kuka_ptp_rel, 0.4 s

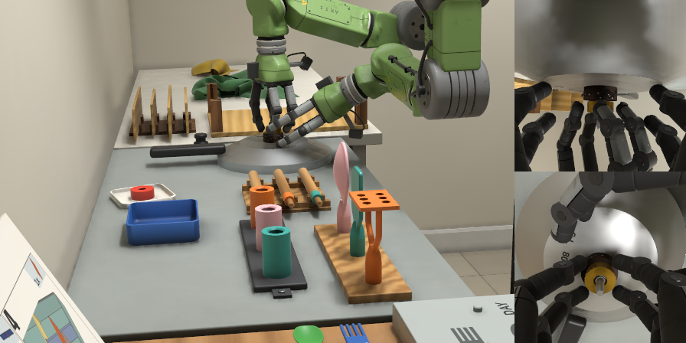R joints -26 -20 58 71 127 139 20, 417 -36 872, 0 0 -100, -67 74 0, 24, tips 18 -20 146, 18 20 146, -18 20 146, -18 -21 146. L joints -66 -23 9 110 103 81 137, 389 -33 867, 86 -7 -51, 8 100 0, 98, tips 18 57 147, 18 -57 146, -18 -57 147, -18 57 147. Torso joints 744. Base. Camera -9 1637 1236, 26 -93 -26, -97 -26 -4

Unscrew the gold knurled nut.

R: PTP_REL {A1 -0.16, A2 3.31, A3 -7.03, A4 5.88, A5 -3.01, A6 3.84, A7 43.28}
L: PTP_REL {A1 0.00, A2 0.02, A3 -0.04, A4 -0.06, A5 0.00, A6 -0.05, A7 0.09}
